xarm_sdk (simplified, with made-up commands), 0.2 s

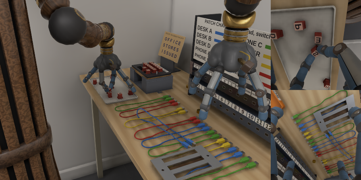R 359 -498 216, 0 0 -100, 0 100 0, 195, tips 0 -110 179, 109 0 179, 0 109 179, -109 0 179. L 412 132 37, 0 0 -100, -93 -37 0, 15, tips 0 17 179, 139 0 163, 0 -17 179, -142 0 161. Camera -273 -792 550, 62 66 -42, 73 -69 0
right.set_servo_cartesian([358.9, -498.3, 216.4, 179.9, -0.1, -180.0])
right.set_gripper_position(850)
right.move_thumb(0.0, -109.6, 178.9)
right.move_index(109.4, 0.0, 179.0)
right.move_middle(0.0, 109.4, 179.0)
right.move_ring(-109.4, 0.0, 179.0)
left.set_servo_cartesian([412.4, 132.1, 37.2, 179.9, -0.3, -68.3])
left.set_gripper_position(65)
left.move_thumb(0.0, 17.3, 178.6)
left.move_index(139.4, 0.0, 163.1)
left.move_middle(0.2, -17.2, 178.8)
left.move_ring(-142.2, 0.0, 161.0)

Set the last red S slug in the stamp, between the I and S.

right.set_servo_cartesian([358.7, -498.3, 216.5, 179.9, -0.1, -180.0])
left.set_servo_cartesian([414.7, 131.2, 56.8, 179.9, -0.3, -68.3])
left.set_gripper_position(1)
left.move_thumb(0.0, 15.2, 177.4)
left.move_index(136.4, 0.0, 165.1)
left.move_middle(0.2, -13.7, 176.8)
left.move_ring(-140.2, 0.0, 162.0)
